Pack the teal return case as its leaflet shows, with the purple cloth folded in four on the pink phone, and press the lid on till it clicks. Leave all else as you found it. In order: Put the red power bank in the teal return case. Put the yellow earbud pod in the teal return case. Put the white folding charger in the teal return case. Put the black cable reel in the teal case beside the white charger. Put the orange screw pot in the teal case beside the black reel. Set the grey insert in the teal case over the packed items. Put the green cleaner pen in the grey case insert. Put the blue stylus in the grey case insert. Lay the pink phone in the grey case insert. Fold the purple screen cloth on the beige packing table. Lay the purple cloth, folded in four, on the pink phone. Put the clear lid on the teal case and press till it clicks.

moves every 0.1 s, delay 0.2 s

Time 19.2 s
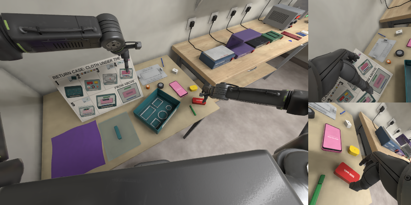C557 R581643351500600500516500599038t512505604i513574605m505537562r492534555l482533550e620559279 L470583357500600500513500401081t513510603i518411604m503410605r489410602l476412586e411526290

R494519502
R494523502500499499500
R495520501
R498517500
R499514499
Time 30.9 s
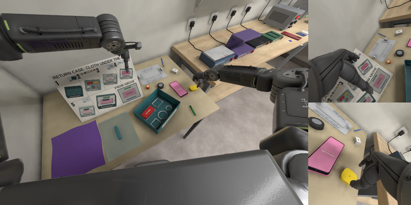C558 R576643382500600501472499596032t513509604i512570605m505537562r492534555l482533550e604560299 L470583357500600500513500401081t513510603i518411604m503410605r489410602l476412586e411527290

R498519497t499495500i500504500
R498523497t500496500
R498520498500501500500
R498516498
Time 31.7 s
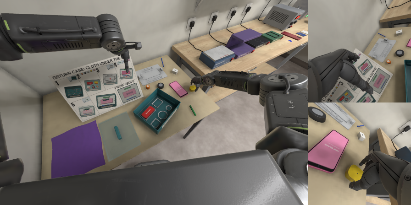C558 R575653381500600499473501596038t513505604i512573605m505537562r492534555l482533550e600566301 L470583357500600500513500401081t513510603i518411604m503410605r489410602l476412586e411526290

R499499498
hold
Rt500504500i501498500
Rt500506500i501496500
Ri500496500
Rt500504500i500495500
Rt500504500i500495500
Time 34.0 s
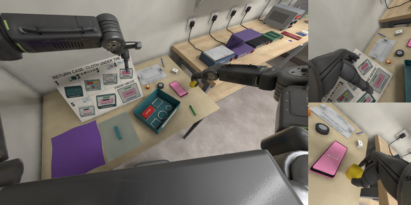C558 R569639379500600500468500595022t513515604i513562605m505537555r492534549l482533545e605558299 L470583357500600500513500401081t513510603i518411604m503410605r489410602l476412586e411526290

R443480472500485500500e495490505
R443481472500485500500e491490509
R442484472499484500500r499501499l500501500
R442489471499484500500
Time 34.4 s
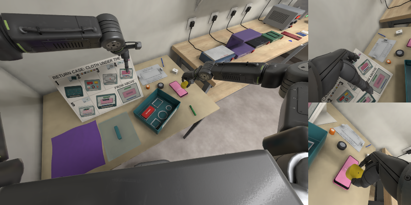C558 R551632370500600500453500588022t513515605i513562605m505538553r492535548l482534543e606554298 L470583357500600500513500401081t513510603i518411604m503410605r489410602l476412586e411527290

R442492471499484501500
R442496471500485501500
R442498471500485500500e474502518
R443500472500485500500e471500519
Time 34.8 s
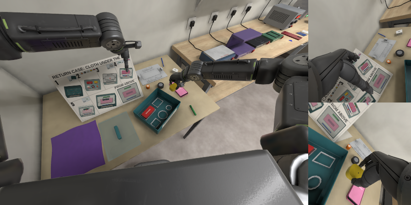C558 R530627360501600500436500577022t513515605i513562605m505538553r491536547l482535543e601551302 L470582357500600500513500401081t513510603i518411604m503410605r489410602l476412586e411526290

R452506476500487500500e473506516
R465515482500490501500e478510512
R480525489e482518508
R492533495
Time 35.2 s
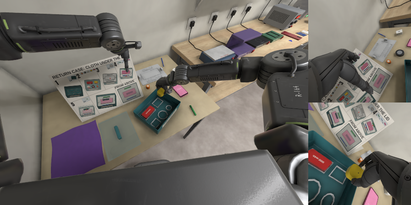C558 R512629351501600500424501565022t513515605i513562605m505538553r491536547l482535543e592552308 L471582357500600500513500401081t513510603i518411604m503410605r489410602l476412586e411526290

R498536497
R501535498
R500524498
R500512499
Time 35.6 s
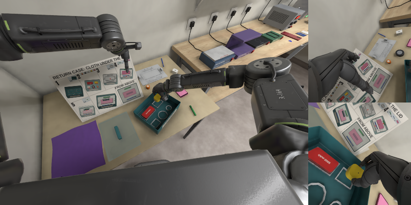C558 R508641349500600500422500563022t513515605i513562605m505538553r491536547l482535543e588560310 L470583357500600500513500401081t513510603i518411604m503410605r489410602l476412586e411527290

hold
R500501499
hold
hold
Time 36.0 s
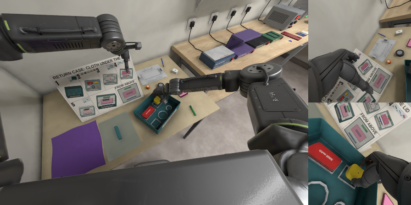C558 R508646349500600500422500563022t513515605i513562605m505538553r491536547l482535543e586564309 L471583357500600500513500401081t513510603i518411604m503410605r489410602l476412586e411527290

R500499499
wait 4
R501499499
hold
hold
hold
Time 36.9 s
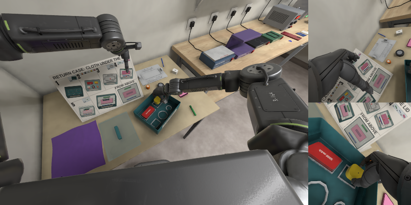C558 R508646349500600500422500563022t513515605i513562605m505538553r491536547l482535543e586564309 L471583357500600500513500401081t513510603i518411604m503410605r489410602l476412586e411527290

R500508498
R500515498499499500500
R500517498
R499512499
R500509498
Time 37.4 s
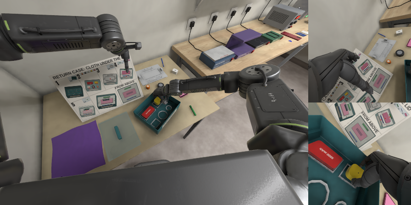C558 R509648349500600499422500563022t513515605i513562605m505538553r491536547l482535543e586566309 L470583357500600500513500401081t513510603i518411604m503410605r489410602l476412586e411527290

R500507498
R500505498
hold
hold
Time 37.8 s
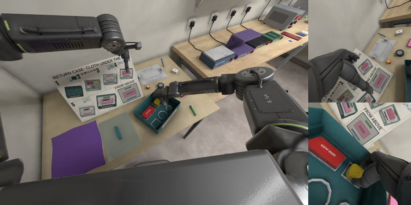C558 R508652349500600499422501562022t513516604i513562605m505538553r491536547l482535543e585568309 L471583357500600500513500401081t513510603i518411604m503410605r489410602l476412586e411527290

Rt502518496i502482496
Rt501506499i501494499
Rt500499500i500501500
Rt500499500i500501500
R501501499t500498500i500501500
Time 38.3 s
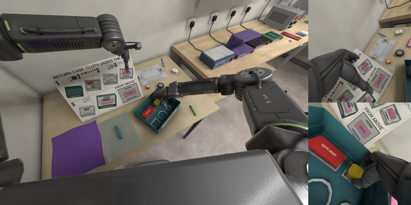C557 R508653349500600499422501562023t513515604i513563605m505538553r491536547l482535543e584569310 L471583357500600500513500401081t513510603i518411604m503410605r489410602l476412586e411527290

Rt500498500i500501500
Rt500495500i500505500m500500501r500499501l500500501
Rt500496500m500499505r500499504l500499503
Rt500498500i500503500m500500505r500499503l500499502
Rm500500505r500499505l501499504
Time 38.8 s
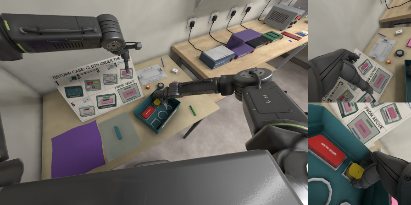C558 R509653349500600499422501562028t513512604i513566605m505538553r491535548l482535543e584569309 L471583357500600500513500401081t513510603i518411604m503410605r489410602l476412586e411527290

R500497499i500499500m500500505l500500503 L503500499
R500488499m500499504r500500504 L519500501
R500475499r500500502l500500501 L538499503
R500460499e507473503 L551499505
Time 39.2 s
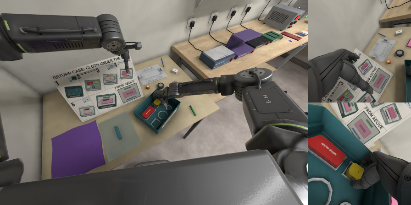C558 R509653349500600499422501562031t513509604i513569605m505537560r491534553l482534548e584569309 L471583357500600500513500401081t513510603i518411604m503410605r489410602l476412586e411527290

R502450500l501500501e508465503 L553499505e547496518
R508448505500501500500 L537499503e535494511
R516452512l500500501 L518499500
R528461522501501501500l500499501
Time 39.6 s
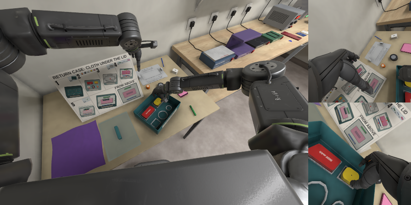C558 R509641349500600499422500562030t513509604i513568605m505536562r491534555l482534549e587561310 L486583359500600499513499401081t513510603i518411604m503410605r489410602l476412586e424526296

R537469531501501501500
R544475538502502502500
R547476540502502502500
R548477539502502502500
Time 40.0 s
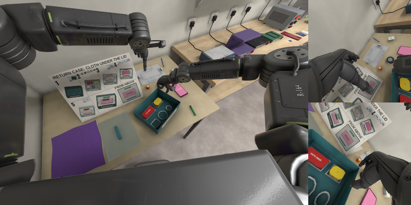C557 R517626357499600500423499563030t513509604i513568605m505536562r491534555l482533550e594550307 L490583359500600500513500401081t513510603i518411604m503410605r489410602l476412586e428525298

R548476539502502502500
R547476538502502502500
R546476538503502501500
R546476538503502501500
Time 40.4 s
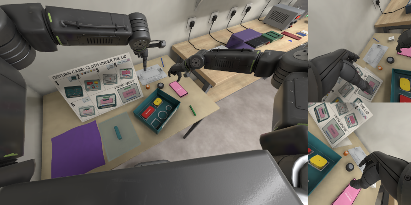C558 R534618371496600502424496565030t513509604i513568605m505536562r491534555l482533550e599549303 L490583359500600500513500401081t513510603i518411604m503410605r489410602l476412586e428525297

R544478536503502501500e493504506
R530485525e492503506
hold
R503497502
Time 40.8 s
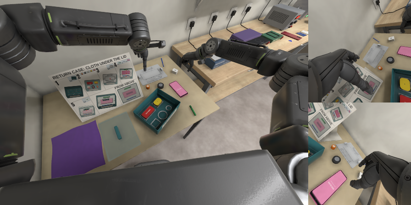C558 R551610386494600505426493567030t513509604i513568605m505536562r491534555l482533550e600552303 L490583359500600500513500401081t513510603i518411604m503410605r489410602l476412586e428525297

hold
R499499498500500500500
hold
hold
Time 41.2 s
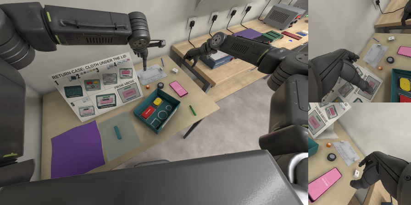C558 R555608389494600506427492567030t513509604i513568605m505536562r491534555l482533550e599551303 L490583359500600500513500401081t513510603i518411604m503410605r489410602l476412586e428525297

hold
hold
R498498498 L498499498
R498498499 L498498497
R498498499
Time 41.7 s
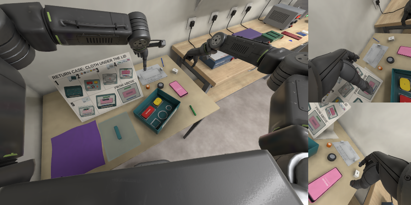C558 R555608389494600505427492567030t513509604i513568605m505536562r491534555l482533550e599552303 L490583359500600500513500401081t513510603i518411604m503410605r489410602l476412586e428525297

hold
hold
B501499501
B507494505
B517485513
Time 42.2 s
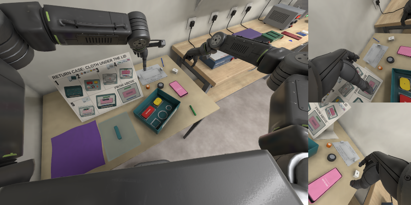C558 R554608389494600505427492567030t513509604i513568605m505536562r491534555l482533550e599551303 L490582359500600500513500401081t513510603i518411604m503410605r489410602l476412586e428524297

B529476522
B538468529
B543464532
B543464532
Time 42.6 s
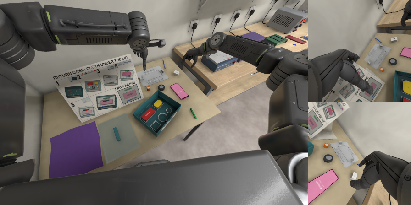C557 R555607390494600506426492567030t513509604i513568605m505536562r491534555l482533550e600552306 L490582360500600500513500401081t513510603i518411604m503410605r489410602l476412586e429525300

B538468529
B530475523
B518485514
hold
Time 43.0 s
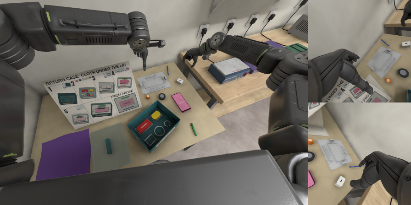C558 R554609389493600505427492567030t513509604i513568605m505536562r491534555l482533550e598551302 L490583358500600499513499401081t513510603i518411604m503410605r489410602l476412586e426524295

hold
hold
hold
hold
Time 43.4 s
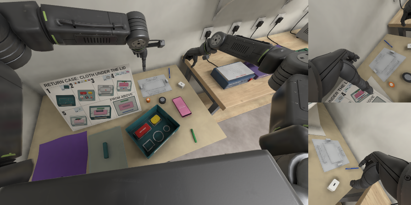C558 R554607388494600506426492567030t513509604i513568605m505536562r491534555l482533550e599551302 L489582358500600500513500401081t513510603i518411604m503410605r489410602l476412586e427524296

L501502503
hold
hold
hold
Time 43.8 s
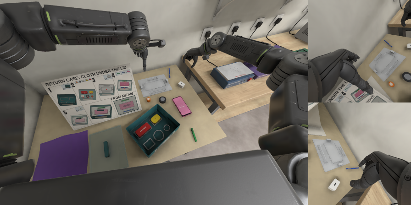C558 R554608389494600505426492567030t513509604i513568605m505536562r491534555l482533550e599552303 L490582359500600500513500401081t513510603i518411604m503410605r489410602l476412586e428525297

hold
hold
hold
R499500499 L499500499
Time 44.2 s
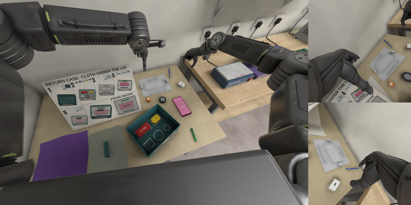C557 R554608389494600506427492567030t513509604i513568605m505536562r491534555l482533550e599551304 L490582359500600500513500401081t513510603i518411604m503410605r489410602l476412586e428524297

R499504498e498506502 L499504498e501506501
R499511498e498514502 L499511498e501514501
R499520498e498522502 L499521498e501522501
R499527499e497528502 L499528499e501528501
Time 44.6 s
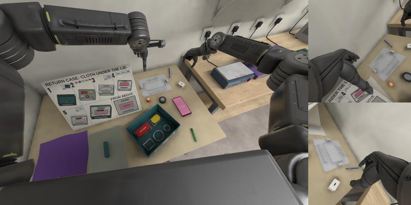C558 R554608389494600505427492567030t513509604i513568605m505536562r491534555l482533550e599552303 L490583359500600500513500401081t513510603i518411604m503410605r489410602l476412586e428525297

R499530499e497530502 L499531499e501530501
R499529499e498530502 L499529499e501530501
R499526498e498529501 L499527498e501529501
R499525498e498528501 L499525498e501528501
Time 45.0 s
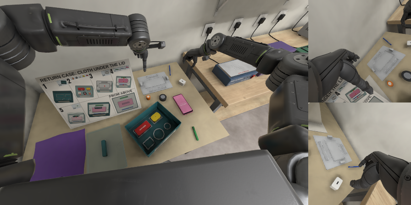C558 R554609389494600505427492567030t513509604i513568605m505536562r491534555l482533550e599552304 L490584359500600500513500401081t513510603i518411604m503410605r489410602l476412586e428525297

R499525498e498527502 L499526498e501528501
R499526498e498527502 L499526499e501528501
R499524498e498526502 L499524499e501527501
R499519498e498524501 L499519499e501524500
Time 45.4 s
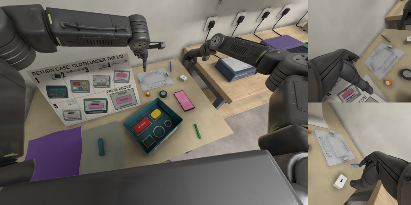C558 R554609389494600506427492567030t513509604i513568605m505536562r491534555l482533550e599552304 L490584359500600500513500401081t513510603i518411604m503410605r489410602l476412586e428525297

R499510499e498517501 L499511499e501517500
R499503499
hold
hold
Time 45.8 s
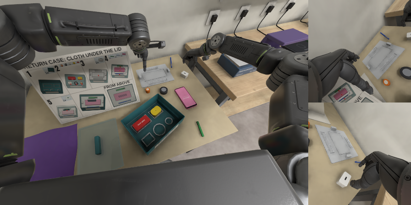C558 R554608389494600505427492567030t513509604i513568605m505536562r491534555l482533550e599552303 L490583359500600500513500401081t513510603i518411604m503410605r489410602l476412586e428525297

hold
R499488498t500499500i500501500
R499478498t500494500i500507500
R499476499
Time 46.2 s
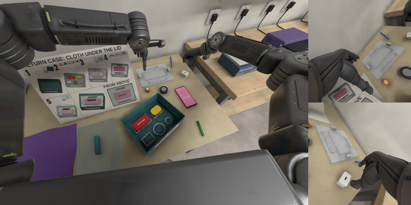C558 R554608389494600505427492567030t513509604i513568605m505536562r491534555l482533550e599552304 L490582359500600500513500401081t513510603i518411604m503410605r489410602l476412586e428525297

R498486499
R497507499
R497527499500499500500
R497536499
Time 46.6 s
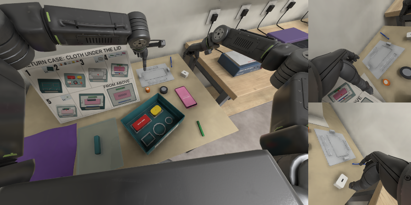C557 R554601389494600506427492567039t513504605i513575605m505536562r491534555l482533550e600549303 L490582359500600500513500401081t513510603i518411604m503410605r489410602l476412586e428525297

R498533499e492515505
R498522499
R499511499
R499504498
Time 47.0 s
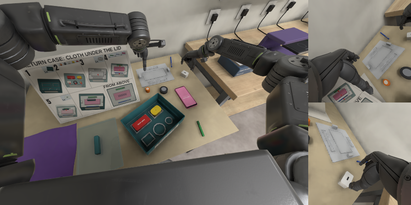C558 R553613389494600505426492567039t513504604i513575605m505536562r491534555l482533550e598554304 L490583359500600500513500401081t513510603i518411604m503410605r489410602l476412586e428525297

hold
hold
hold
R500509498501501500500
R501519497501502500500
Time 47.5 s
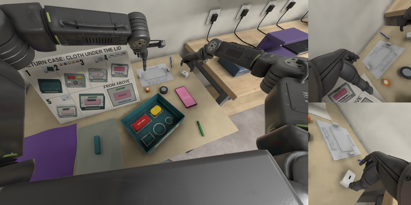C558 R553615389494600506426492567039t513504604i513575605m505536562r491534555l482533550e597555304 L490583359500600500513500401081t513510603i518411604m503410605r489410602l476412586e428525297

R501523497
R501520498
R500516498
R499513499
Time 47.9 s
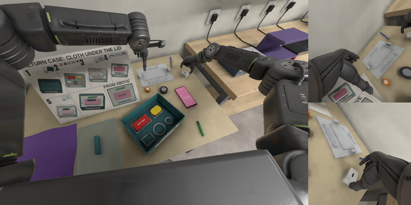C558 R554620389494600506427491568039t513504604i513575605m505536562r491534555l482533550e597558304 L490583359500600500513500401081t513510603i518411604m503410605r489410602l476412586e428525297

R499509499
hold
hold
R499499498
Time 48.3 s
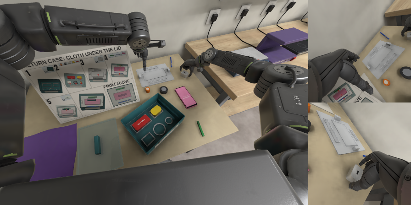C558 R554626389494600506427491568039t513504604i513575605m505536562r491534555l482533550e596561304 L490583359500600500513500401081t513510603i518411604m503410605r489410602l476412586e428525297

hold
Rt500503500i500498500
Rt500505500i500496500
Rt500505500i500496500
Rt500504500i500496500
Rt500503500i500496500
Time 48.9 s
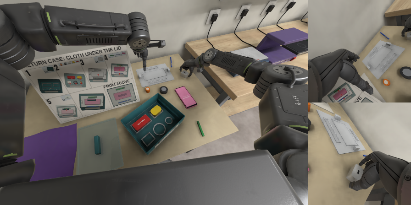C558 R554626389494600506427491568036t513506604i513573605m505536562r491534555l482533550e596561304 L490583359500600500513500401081t513510603i518411604m503410605r489410602l476412586e428525297

Rt500504500i500495500
Rt500504500i500495500
Rt500504500i500495500
Rt500504500i500495500
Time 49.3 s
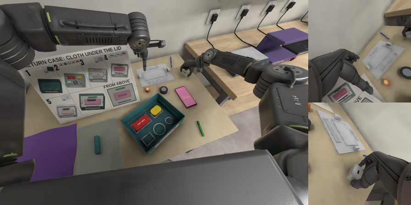C558 R554626389494600506427491568028t513511604i513567605m505536562r491534555l482533550e596561304 L490583359500600500513500401081t513510603i518411604m503410605r489410602l476412586e428525297

Rt500503500
Rt500512498i501488498m500500498r500500499l501500499
Rt501520496i502480495m500500497r500500497l501500498
R499497499t502523495i503478494
R499487499t502524494i503477493m500500497l501500498
R499476498i503477494r500500498l501500498
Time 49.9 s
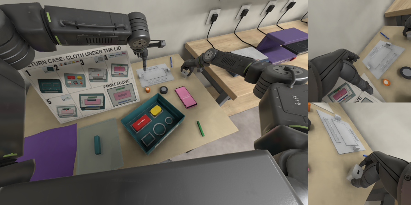C558 R554626389494600506427491568023t513514604i512563605m505536560r491534554l482533549e596561304 L490583359500600500513500401081t513510603i518411604m503410605r489410602l476412586e428525297

R497464494500498500500m500500497r500500498
R493459487500496500500r500500498l500500498e511477495
R485464472500490500500e516478490
R477473457500484500500m500500498r500500498l500500498
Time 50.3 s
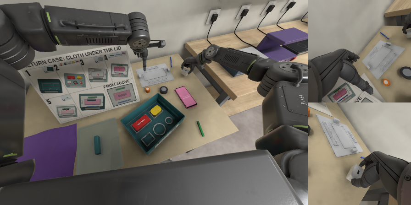C558 R554620389494600506427491568023t513514604i513563605m506536557r492534551l483533547e598558304 L490583359500600500513500401081t513510603i518411604m503410605r489410602l476412586e428525297

R471481447500479500500
R469484444499477500500
R469485443499477500500m500501498r500501499l500501499
R469485443499477500500e511495490
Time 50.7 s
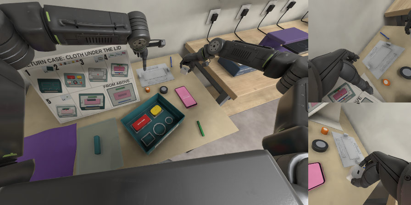C558 R547609376493600506417491555023t513515604i513563605m506536555r492533549l482533544e605551299 L490582359500600500513500401081t513510603i518411604m503410605r489410602l476412586e428525297

R468485443499477501500e509495492
R468486443499477501500e504494494
R468487442499477501500r500501499l500501499
R468489442499477500500
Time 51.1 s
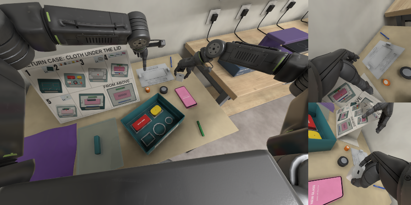C558 R536604357492600504405491530023t513515604i513563605m506537553r492534548l482534544e610549294 L490582359500600500513500401081t513510603i518411604m503410605r489410602l476412586e428525297

R468492442499477500500
R468496442499477500500
R467499441499477500500r499501499e491499509
R467499441499477500500e489499512
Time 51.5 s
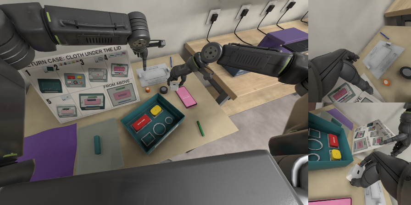C558 R526600337491600501400491503023t513515604i513563605m506537553r492535547l482535543e611548293 L490582359500600500513500401081t513510603i518411604m503410605r489410602l476412586e428525297

R467499441499477500500e485498515
R468498442499477501500e480499518
R468499442499477501500
R468499442499477501500
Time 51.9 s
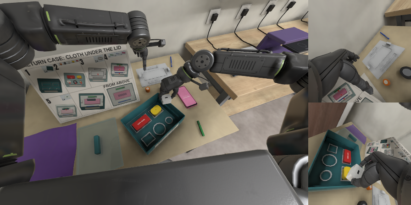C557 R515599316492600499403492476023t513515604i513563605m506537553r491536547l482535543e607547297 L490582359500600500513500401081t513510603i518411604m503410605r489410602l476412586e428525297

R467500441500477500500
R468501442500477500500e459498527
R473506451499481500500
R479514463499485501500
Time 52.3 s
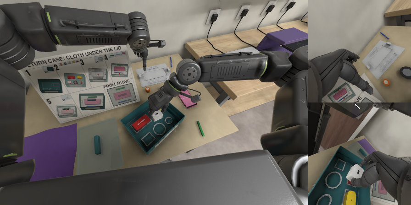C557 R504600296492600496414492450023t513515604i513563605m506537553r491536547l482535543e598547304 L490582359500600500513500401081t513510603i518411604m503410605r489410602l476412586e428525297

R488526477
R495533489500496501500
R499537496
R500535498
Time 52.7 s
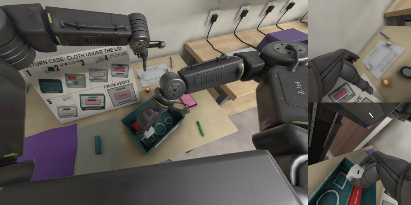C557 R496605282493600494425491434023t513515604i513563605m506537553r491536547l482535543e587549311 L490583359500600500513500401081t513510603i518411604m503410605r489410602l476412586e428525298

R499525499e496513501
R499513499
R499504499
hold
